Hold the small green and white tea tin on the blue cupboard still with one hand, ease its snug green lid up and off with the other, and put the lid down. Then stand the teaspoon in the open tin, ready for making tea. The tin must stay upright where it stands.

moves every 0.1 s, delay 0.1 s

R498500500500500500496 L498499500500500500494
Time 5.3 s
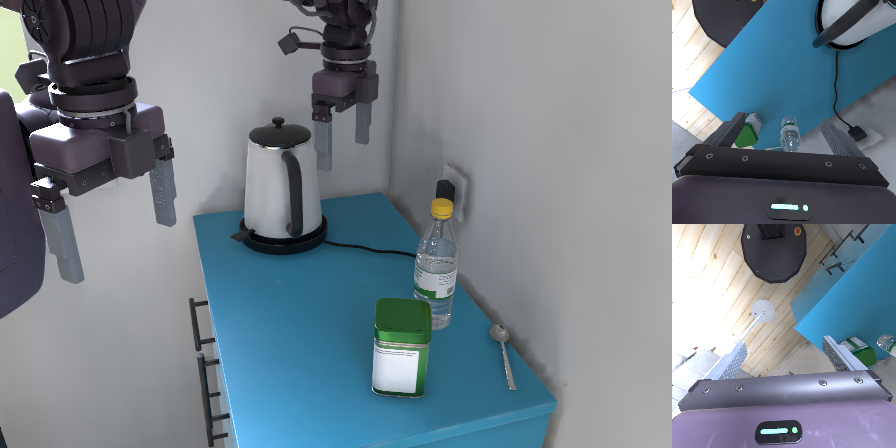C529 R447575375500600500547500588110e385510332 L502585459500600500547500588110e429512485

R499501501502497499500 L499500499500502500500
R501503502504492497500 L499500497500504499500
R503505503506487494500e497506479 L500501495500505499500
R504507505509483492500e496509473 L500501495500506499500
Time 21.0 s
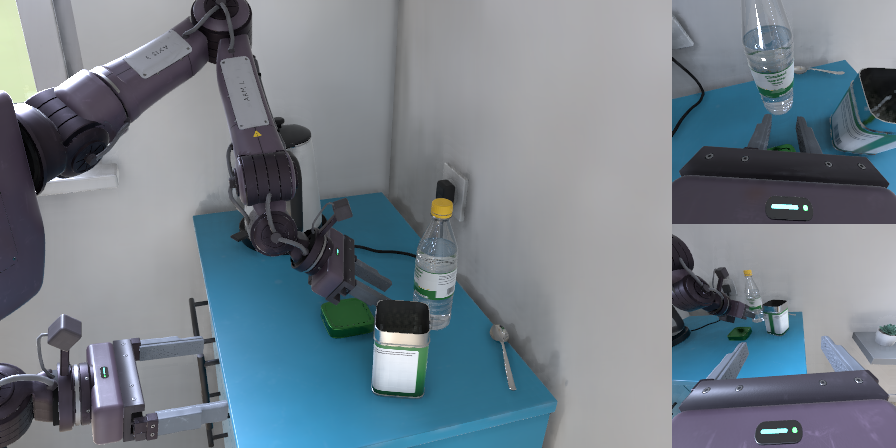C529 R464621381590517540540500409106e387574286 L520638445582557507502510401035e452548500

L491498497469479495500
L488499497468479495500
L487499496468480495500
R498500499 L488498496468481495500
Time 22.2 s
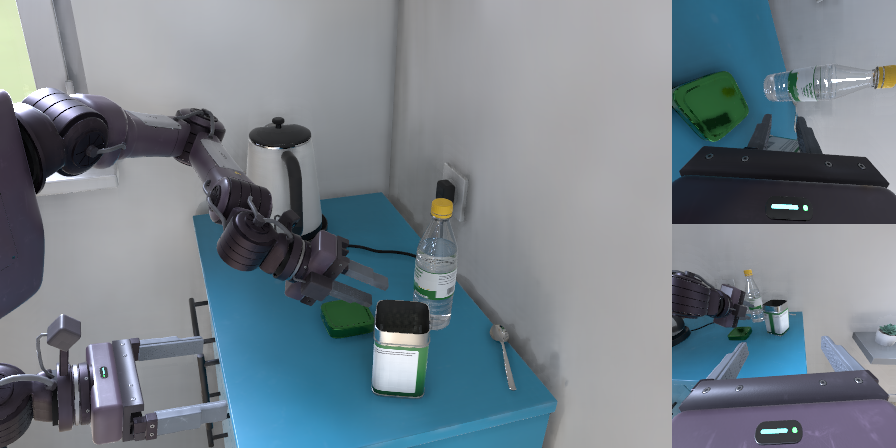C529 R464621381590517540540500409106e387574286 L517631438587548514550416479035e433602512

L538469484500494500500
L540469483500494499500
L541470483499494499500
L537480484498495505500
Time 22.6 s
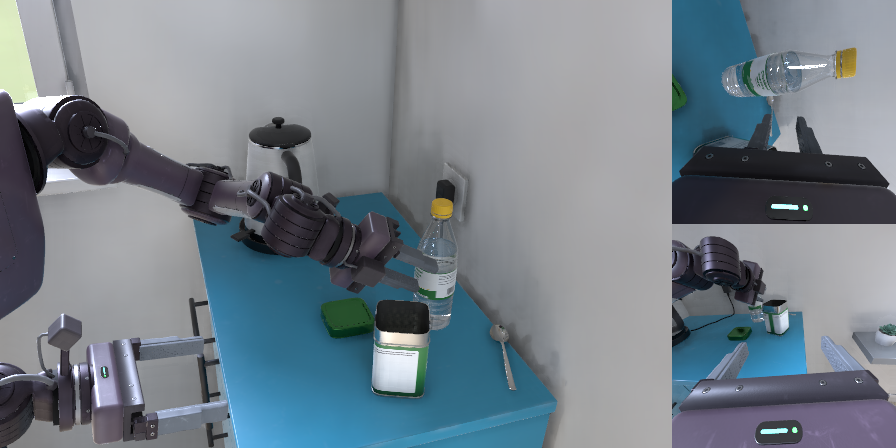C529 R464621381590517540540500409106e387574286 L532620432585549520552416483035e443619493

L532493485497496512500
L526505486495498520500
L520513487493500525500
L516520487493502528500
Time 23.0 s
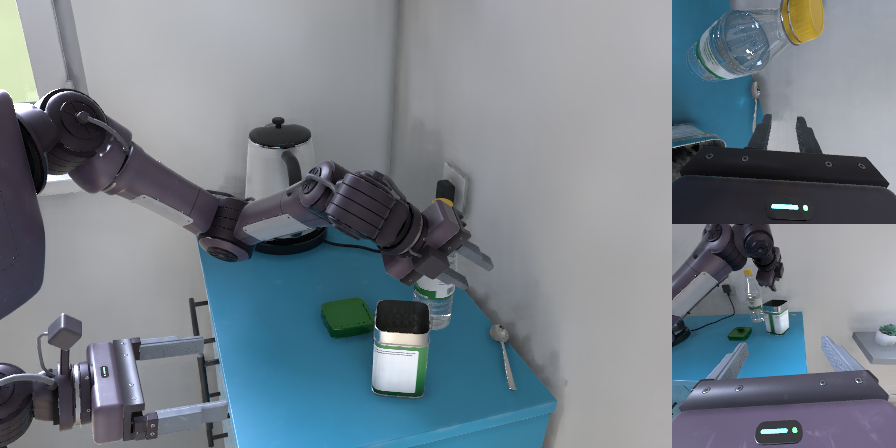C529 R464621381590517540540500409106e387574286 L549615425573564524567427491035e455624467

L515523487493502528500
L514524488492502527500
L513523489492501526500
L511525491494501523500
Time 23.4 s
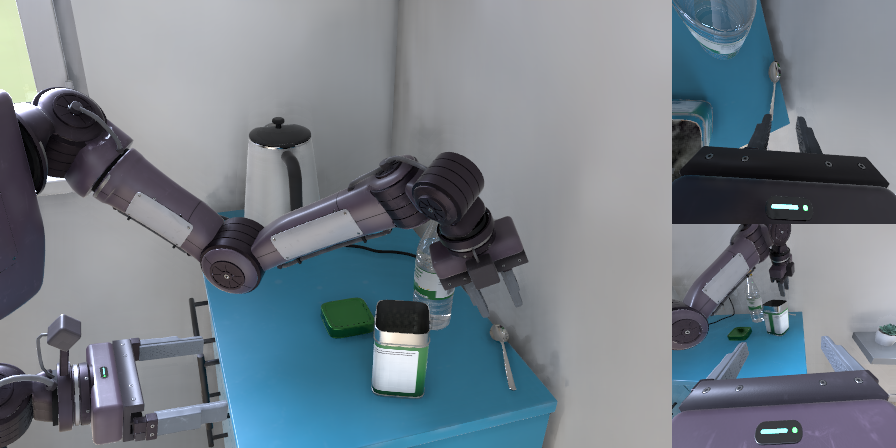C529 R464621381590517540540500409106e387574286 L557625418540591513592461495035e462616442

L508530494497501518500
L505528499499499512500
L502521503500499507500
L500511504500499503500
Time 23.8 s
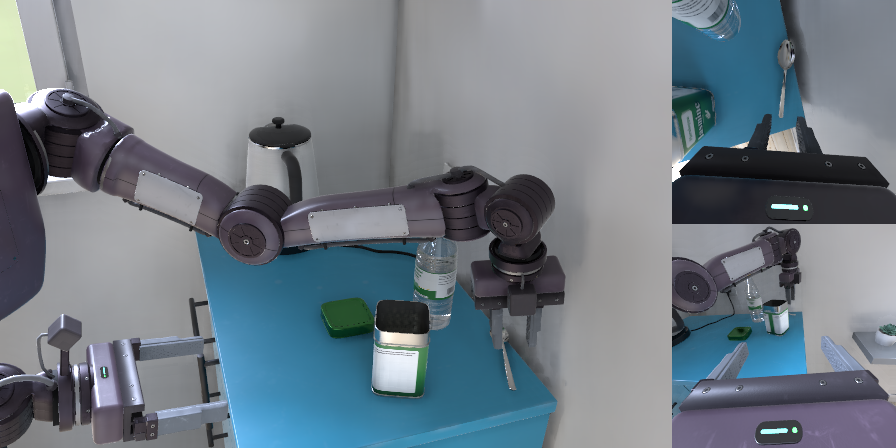C529 R464621381590517540540500409106e387574286 L561636414514599507599487494035e470600437

hold
hold
L497500501
hold
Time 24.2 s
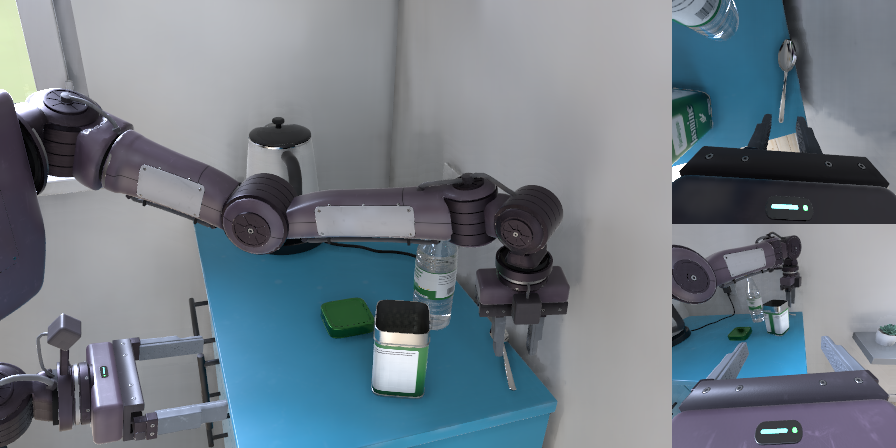C529 R464621381590517540540500409106e387574286 L562640415509599507600491495035e472597437

L498499500500500500483
L498503500
L498508500
L498515499
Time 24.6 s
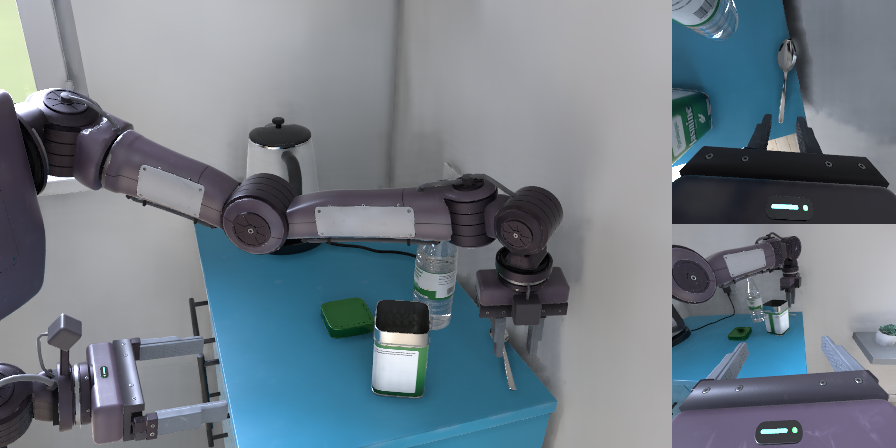C529 R464621381590517540541500409106e387574286 L562641415509599507600491495035e471597437

L498519499
L498519499
L498514499500500500500
L497509500
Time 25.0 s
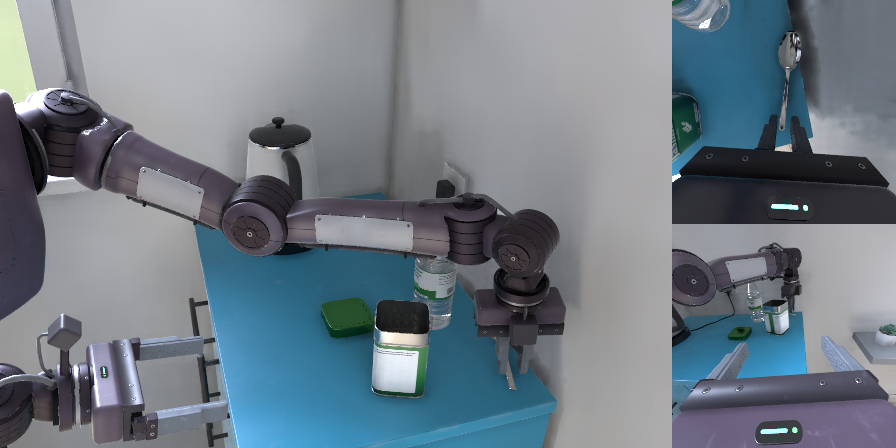C529 R464621381590517540540500409106e387574286 L562649415509599507600492495018e471598437

L497506500
L497504500
L497501500
hold
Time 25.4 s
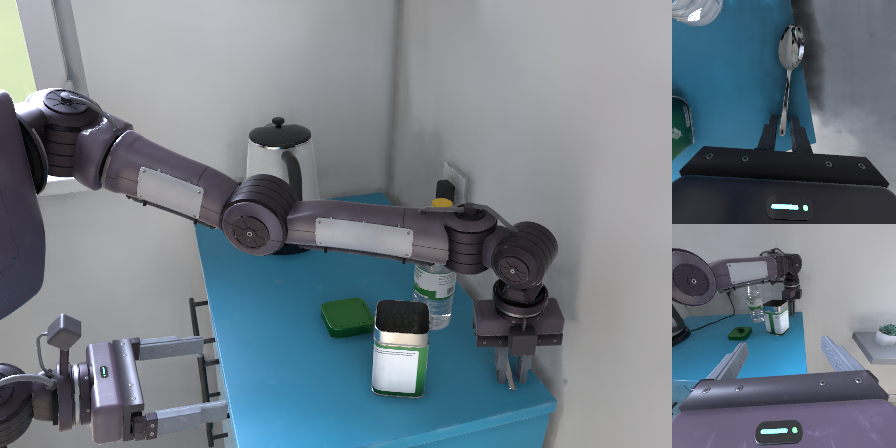C529 R464621381590517540540500409106e387574286 L562652415509599507600492496018e471598437

L497501500500500500482
hold
hold
hold
L498501500500500500500
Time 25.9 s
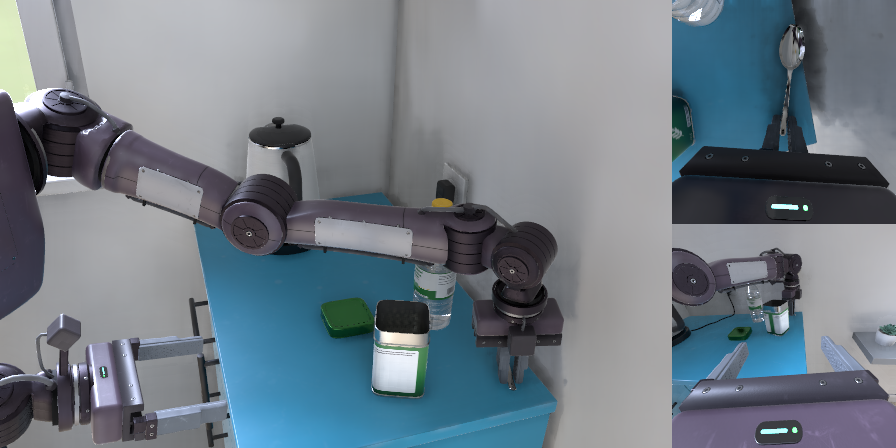C529 R464621381590517540540500409106e387574286 L562652414508599507600492495008e471598437

hold
hold
hold
L498495500
L497488499
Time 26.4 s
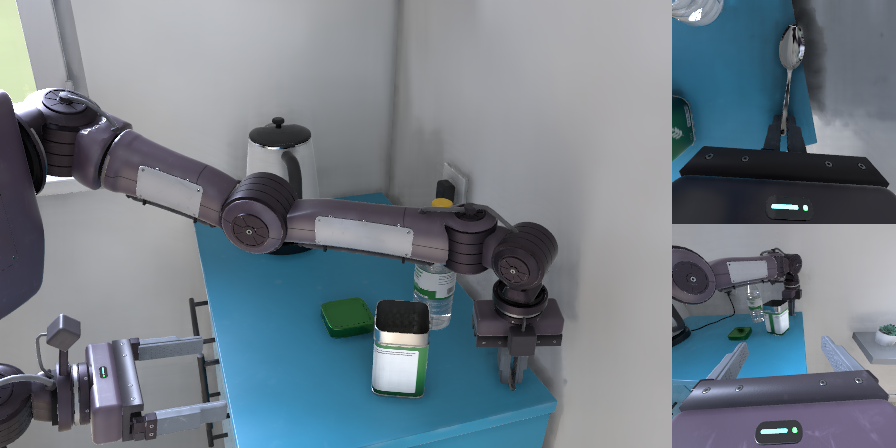C529 R464621381590517540540500409106e387574286 L562652414508599507600492495008e472597437

L496479497
L495474493498501498500
L499476483494504491500
L503484474490507484500
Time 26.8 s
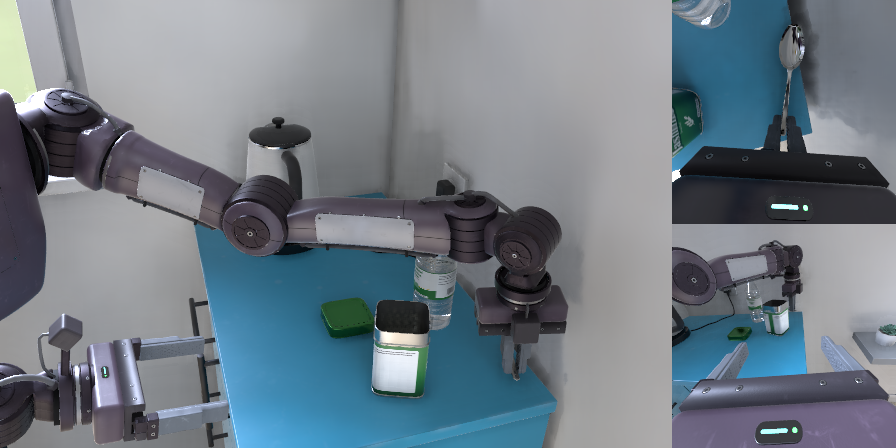C529 R464621381590517540540500409106e387574286 L562647413509599506600492495008e471598437

L503486470487508479500
L501482471486506478500
L492470480484496481500
L483459489481487485500
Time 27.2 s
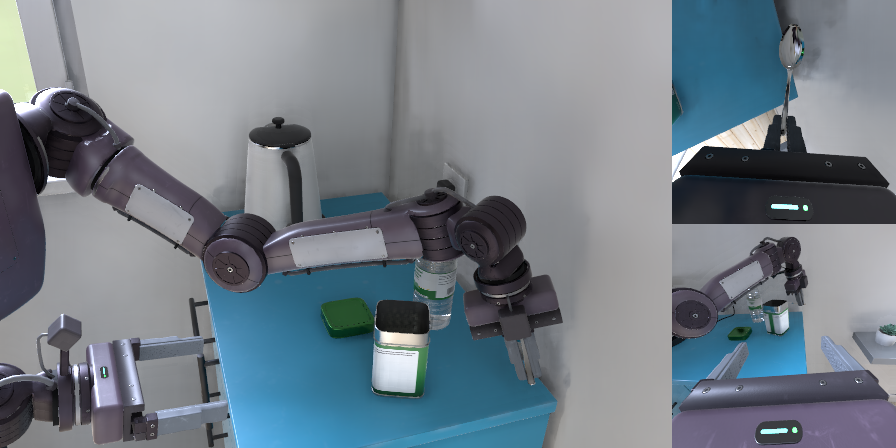C529 R464621381590517540541500409106e387574286 L564639402534594489593465489008e463614436

L477454496480485487500
L476452500479485488500
L476452501478486490500
L475453502477487491500
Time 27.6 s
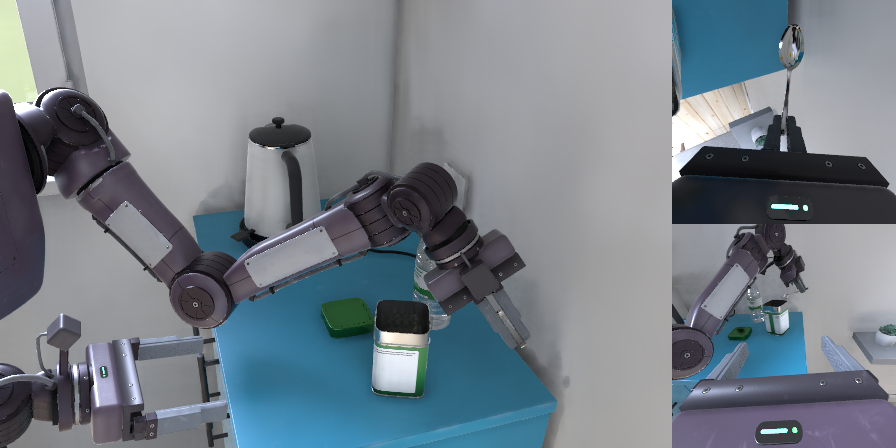C529 R464621381590517540541500409106e387574286 L555619398560575472580444523008e450627431

L473456504476487491500
L471461508475486491500
L473470512474483493500
L475480515474481496500
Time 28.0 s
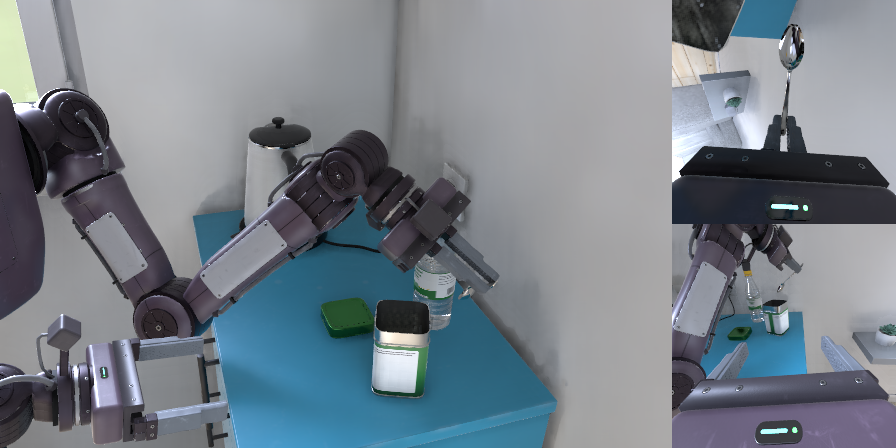C529 R464621381590517540541500409106e387574286 L544600400576553462564449558008e438634425

L475487517473481497500e473523535
L475491518473482497500e473520542
L475492518475484496500e475516543
L478494516478487496500e480510539
